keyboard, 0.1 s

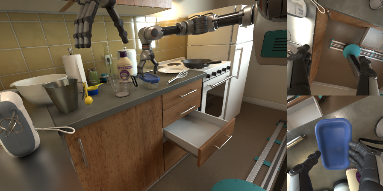R 16 209 923, 0 100 0, -92 0 -40, 74, tips 0 -48 145, 23 43 146, 0 43 146, -23 43 146. L -108 -6 444, 0 100 0, 63 0 78, 126, tips 0 76 145, 23 -74 147, 0 -74 147, -23 -74 147. Base. Camera 1210, -3 37 93, 100 8 0

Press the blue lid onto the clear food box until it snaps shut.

R> f1 x2 thumb 0 2 0
